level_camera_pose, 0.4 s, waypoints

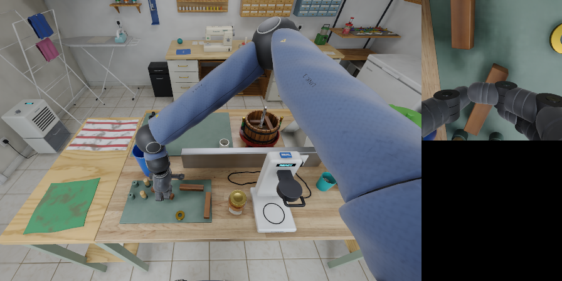R -201 739 392, -8 99 10, -4 10 -99, 14, tips 0 -34 177, 15 -14 156, -15 18 178. Base. Head 0 46. Camera 807, 0 72 69, 100 0 0
R450685348492599510496510401014t500500500i500500500m500500500 B500500500 E500500

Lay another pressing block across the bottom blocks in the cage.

R448694348m500501500
